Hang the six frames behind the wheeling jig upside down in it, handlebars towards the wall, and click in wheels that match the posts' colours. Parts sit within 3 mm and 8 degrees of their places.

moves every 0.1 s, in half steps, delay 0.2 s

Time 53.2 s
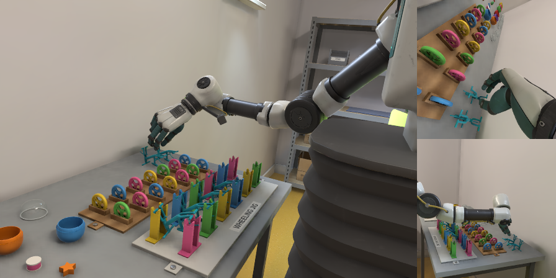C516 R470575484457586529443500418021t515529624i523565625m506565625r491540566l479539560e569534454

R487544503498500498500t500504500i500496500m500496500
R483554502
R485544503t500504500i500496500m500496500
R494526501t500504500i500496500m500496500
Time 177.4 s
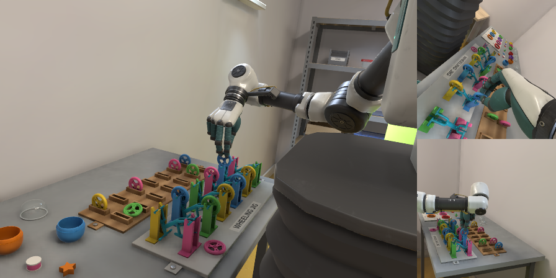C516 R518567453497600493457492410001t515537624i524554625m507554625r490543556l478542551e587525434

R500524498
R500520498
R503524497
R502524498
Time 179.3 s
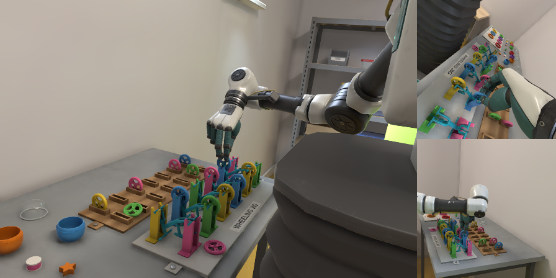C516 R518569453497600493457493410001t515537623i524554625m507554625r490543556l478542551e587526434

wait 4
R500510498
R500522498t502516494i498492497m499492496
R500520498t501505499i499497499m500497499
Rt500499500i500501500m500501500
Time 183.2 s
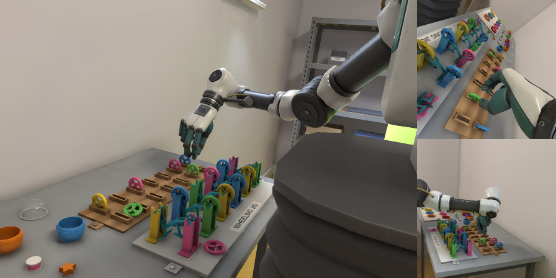C516 R498573466487599506455500411018t515530624i523563625m506563625r490540566l479539560e567524434

R501522496t500503500i500495500m500496500
Rm500496500
Ri500495500m500496500
Rt500503501i500495500m500496500
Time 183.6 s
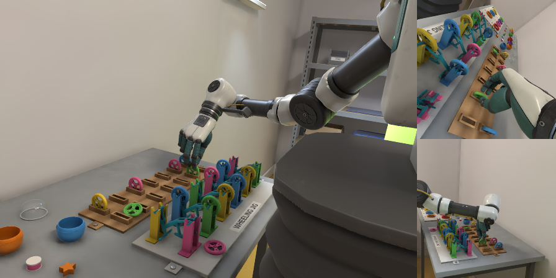C516 R498581465488599506455500411010t515533624i524558625m506559625r490540566l479539560e566525432

Ri500495500m500495500
Rt500499500i500499500m500495500
Rt500507497i499497498m500498498
Rt501515495i498494497m499496497r500500497l500500498
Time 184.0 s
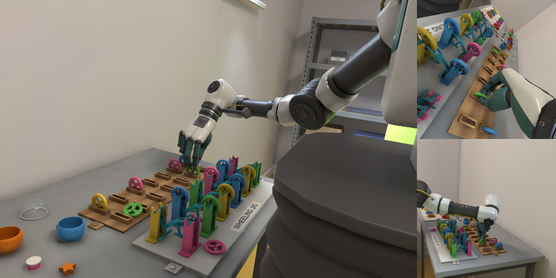C516 R498581465487599506455500411004t515534625i524554626m506554625r490540566l479539559e565525432

Rt502521492i498492496m499495496
Rt502519493m499493496r500500497l501500497
Ri498490496m500492496r500500497l501501497
R501478496t502517494r500500497
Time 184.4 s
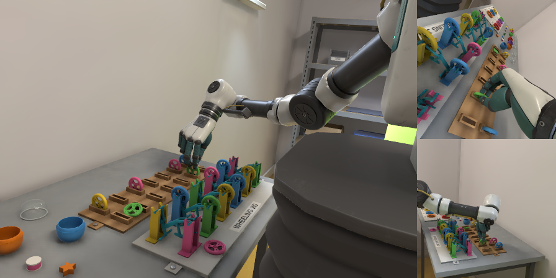C516 R498581465488599506455500411002t515536624i524553625m506554625r490540564l479539558e565525432

R503446497r500500497l500500498
R509412498r500500497l500500498
R519394496
R542404495498500498500r500501497l500501498
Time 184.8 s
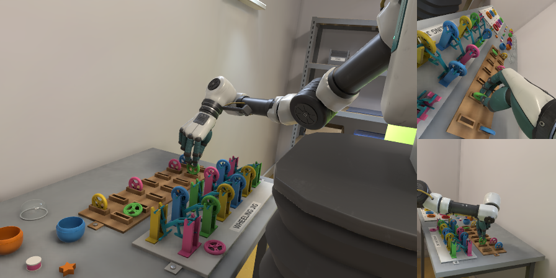C516 R498577465487599506455500411002t515536624i524553625m507554625r490540561l479540555e566525433

R575434492495500495500
R603466490492500492500
R619484490490500492500r499501499l500501499
R621494492489498493500
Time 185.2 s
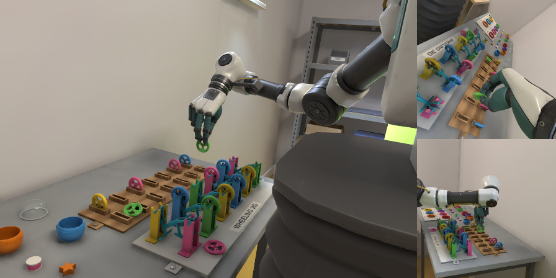C516 R503561465488599506455500411002t515536624i524553625m507554625r490541558l479540553e576522437

R619498492489498493500
R605498490492500492500r500502499l500501499
R588496491493500492500
R561496493495500495500
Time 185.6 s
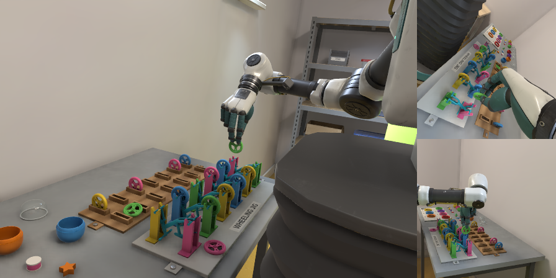C516 R528559463493600499455496411002t515536624i524553625m507554625r490542557l478541552e598516439

R534498495
R513498497
hold
hold
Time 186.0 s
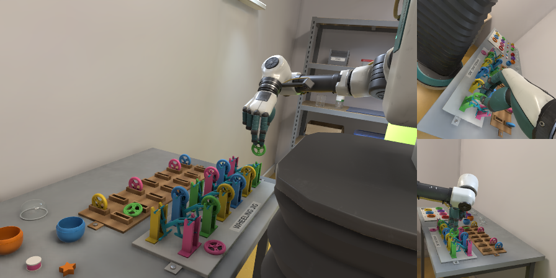C516 R542559462497600495455494411002t515536624i524553625m507554625r490543556l478542551e611506440

R500498498
hold
hold
R498516498502504498500t503520492i497489496m499490495
R498536498503506497500t503521492
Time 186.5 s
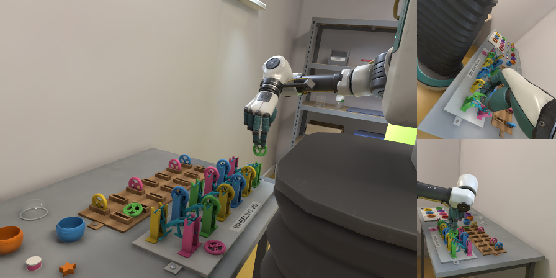C516 R542559462497600495455494411002t515536624i524553625m507554625r490543556l478542551e611505441

R498542498503506497500
R498534498i497489495
R500530498
R500532498
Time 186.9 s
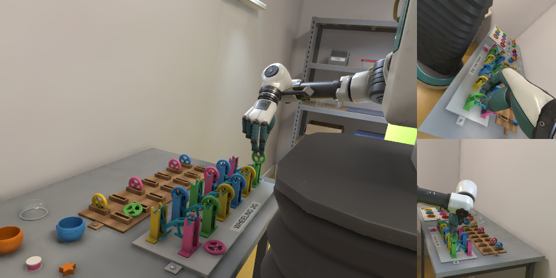C516 R542565462499600497452496412001t515537624i524553626m507554625r490543556l478542551e610509439

R498528498
R498524498
R498520498
R503524497
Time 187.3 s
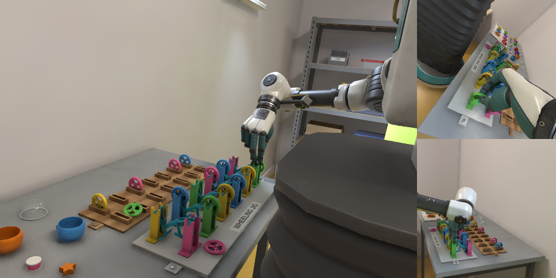C516 R542571462498600497452496412001t515537624i524553625m507554625r490543556l478542551e609513437

R502526498
R502522498
R500510500
R500498500
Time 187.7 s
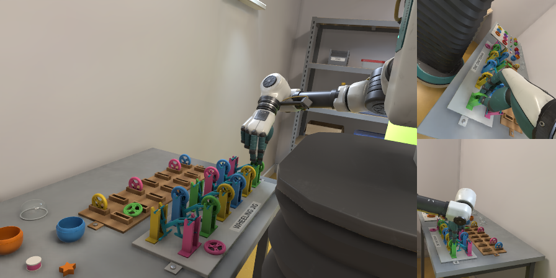C516 R542572462498600497452496412001t515536624i524552625m507553624r490543556l478542551e608514437

R500486498
R500476498
R501476496
hold
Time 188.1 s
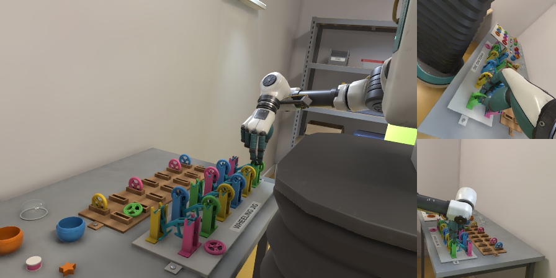C516 R542571462499600497452496412002t515536624i524552625m507553625r490543556l478542551e608513437

hold
R498496498
hold
hold
hold
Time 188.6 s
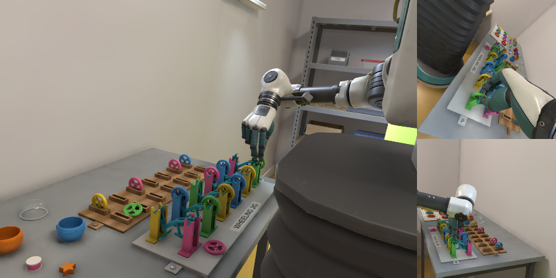C516 R542569462499600497452496412002t515536624i524552625m507553625r490543556l478542551e610511438

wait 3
R500508498
R500516498t502517494i498492497m499492496
R500514498t500506498i499497499m499497499
R498504498t500499500i500501500m500501500
Rt500497500i500503500m500503500
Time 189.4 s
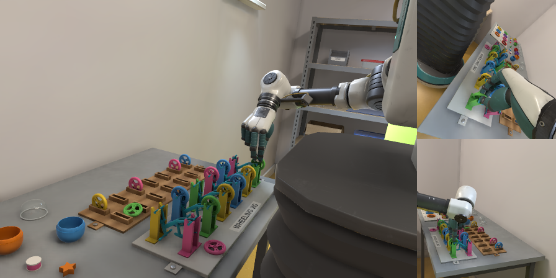C516 R542571462499600497452496412002t515536624i524552625m507553625r490543556l478542551e609513437

Rt500495500i500505500m501505500
Rt500494500i501510500m500509500r500498504l501498503
Rt500497500i500508500m499507500r500499503l501497504
Rt501500500r500498507l500499504
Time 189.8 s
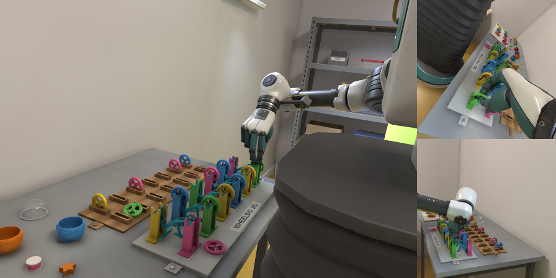C516 R542571462498600497452496412008t515533624i524555625m507556625r490543556l478542551e609514437

Rt500502500i499501500r500500504l500499502
Rr500500504l500500502
Rr500500502
Rr500500502l500500502
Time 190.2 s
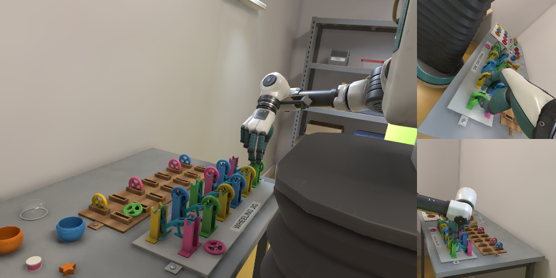C516 R542571462499600497452496412018t515530624i524563625m506563625r490541561l478540555e609514437

Rr500500502
Rr500500502l500500502
R492482500502500502500r500499501
R475456503503500505500r500499501
R445448506508500512500l501500501
R416468510512498519500
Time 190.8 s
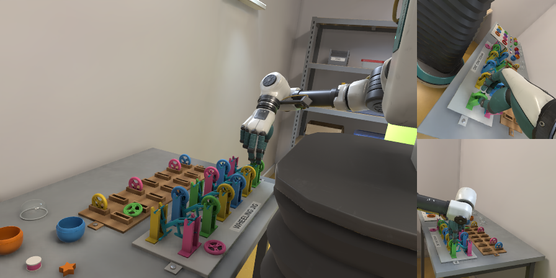C516 R542571462498600497452496412017t515531624i524563625m506563625r490541566l478540558e609513437

R395492511515498524500
R386504516515498524500l500499501
R386510516515500524500
R388516516515500524500
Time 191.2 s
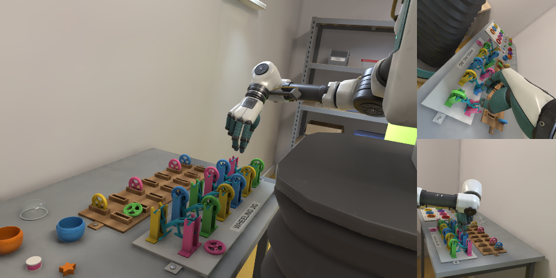C516 R527565464487599504453497412017t515531624i524563625m506563625r490540566l479540559e601517438

R390522514517498526500
R390526514517498526500
R401528513515498524500
R418522510512500519500
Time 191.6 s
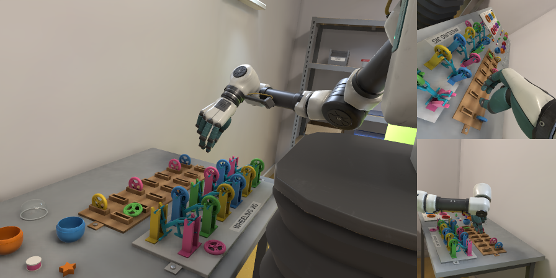C516 R507567468474596512454498411017t515531624i524563625m506563625r490540566l478539560e583525435

R443516506510500512500
R471506502507500508500
R490500500
hold
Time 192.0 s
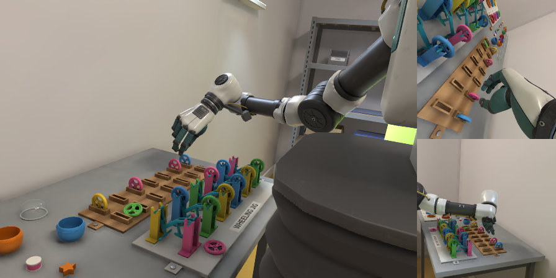C516 R487573471460589520455500411017t515531624i524563625m506563625r490540566l478539560e570527432

hold
hold
R500512498
R501530496t500505500i500496500m500496500
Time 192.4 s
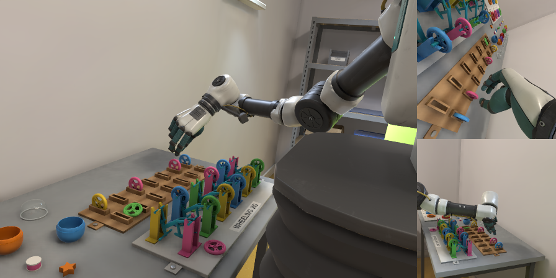C516 R486574472458588521455500411017t515531624i524563625m506563625r490540566l478539560e569527432

R501540496
R501536496i500496500
R501520496t500504500i500495500m500496500
Rt500504500m500496500
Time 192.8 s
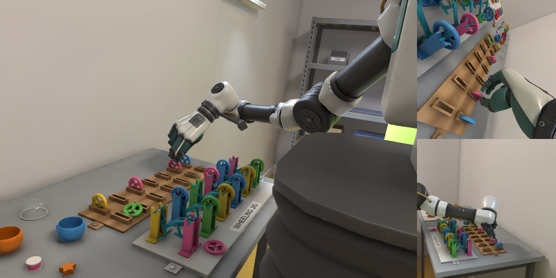C516 R486580472458588521455500411009t515535624i524559625m506560625r490540566l478539560e568528431

Rt500504500i500495500
Rt500501500i500499500m500501500
Rt501507498i499497499m500498499r500500499l500500499
Rt502514494i498494497m499494497r500500497l501500497
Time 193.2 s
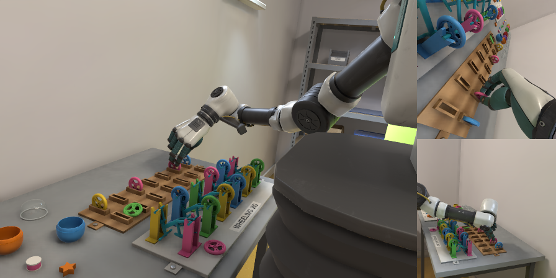C516 R486582471458588521455500411004t515537625i524556626m506557625r490540566l478539560e567528430

Rt502519492i498491496m499492496
R500496498t502517493r500500497l501501497
Ri498490497m500492497r500500497l501501497
Rr500500497
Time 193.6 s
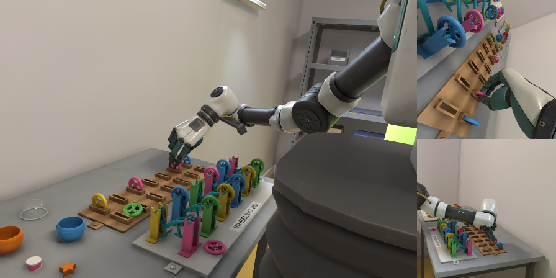C516 R486582471458588521455500411002t515539624i524556625m506557624r490540563l479539557e567528430

Ri498490496r500500497l500500498
R500478498r500500497l500500498
R502448498
R507416497498500500500r500501497l500501498
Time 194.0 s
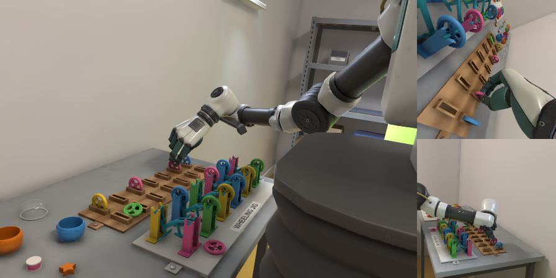C516 R486582471458588521455500411002t515539624i524555625m507556625r490540560l479540554e567528430

R513400497
R534404495495500495500
R564426496490500488500
R593456496486498480500r499501499l500501499
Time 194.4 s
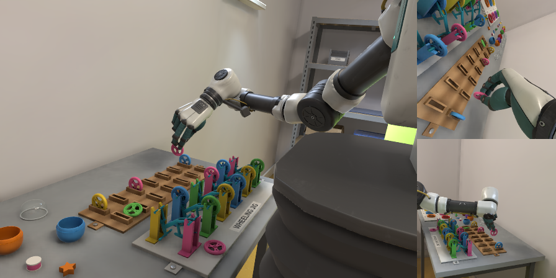C516 R487566472459589520455500411002t515539624i524555625m507556625r490541557l479541552e570526433

R608478495484498478500
R612490494483498476500
R612496494483498476500r500502499
R601496496484498478500
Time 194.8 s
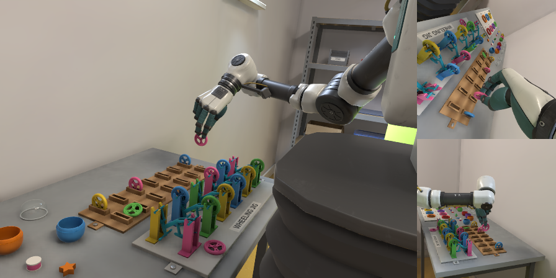C516 R505559471470595512456497410002t515539624i524555625m507556625r490542556l478542551e582521437

R583496496487498483500
R556496496490500488500
R531498497
R513498497
